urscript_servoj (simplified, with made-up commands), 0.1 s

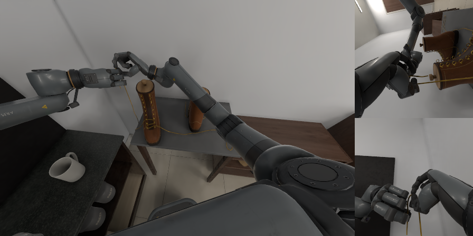R joints 48 22 -22 81 132 -37 -42, 646 100 393, -5 98 -18, 52 18 83, 0, tips 18 38 108, 24 51 110, 6 45 65, -13 42 58. L joints 80 79 -92 101 15 36 7, 631 93 346, 73 -54 -42, 50 84 -22, 4, tips 18 -31 107, 25 -61 109, 6 -44 75, -13 -40 67. Torso joints 634. Base. Camera 125 -21 630, 62 -17 -76, -27 -96 0
right: servoj([0.8300, 0.3773, -0.3755, 1.4118, 2.2976, -0.6385, -0.7264])
right: rq_move(255)
right: set_thumb([0.018, 0.038, 0.108])
right: set_index([0.024, 0.051, 0.110])
right: set_middle([0.006, 0.045, 0.065])
right: set_ring([-0.013, 0.042, 0.058])
left: servoj([1.3904, 1.3735, -1.6048, 1.7597, 0.2631, 0.6362, 0.1295])
left: rq_move(244)
left: set_thumb([0.018, -0.031, 0.107])
left: set_index([0.025, -0.061, 0.109])
left: set_middle([0.006, -0.044, 0.075])
left: set_ring([-0.013, -0.040, 0.067])
set_torso([0.634])
set_base([0.000, 0.000, 0.0000])

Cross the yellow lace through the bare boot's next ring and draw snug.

right: servoj([0.8303, 0.3767, -0.3750, 1.4103, 2.2979, -0.6395, -0.7269])
right: set_thumb([0.018, 0.043, 0.106])
right: set_index([0.024, 0.046, 0.107])
right: set_ring([-0.013, 0.041, 0.058])
left: servoj([1.3896, 1.3713, -1.6047, 1.7570, 0.2637, 0.6365, 0.1292])
left: set_thumb([0.018, -0.032, 0.108])
left: set_index([0.025, -0.060, 0.109])
left: set_middle([0.006, -0.044, 0.074])
left: set_ring([-0.013, -0.040, 0.066])
set_base([0.000, 0.000, -0.0001])
